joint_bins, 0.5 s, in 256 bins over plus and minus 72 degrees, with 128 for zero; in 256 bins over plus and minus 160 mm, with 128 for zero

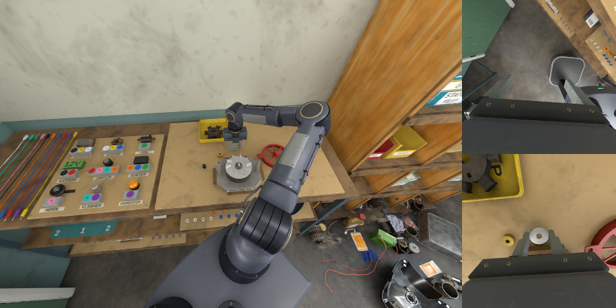R joints -110 -52 -119 91 -70 69 47, 439 -459 57, 0 0 -100, -61 -80 0, 39. L joints 21 -3 -6 94 -18 80 -25, 326 440 327, 0 0 -100, 0 -100 0, 110. Torso joints 582. Base. Head -43 52. Camera 28 -52 739, 45 -42 -79, -68 -73 0

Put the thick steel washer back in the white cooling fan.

144 151 146 151 144 130 133 68 128 128 128 128 128 128 128 255 128 128 128 128 128 128
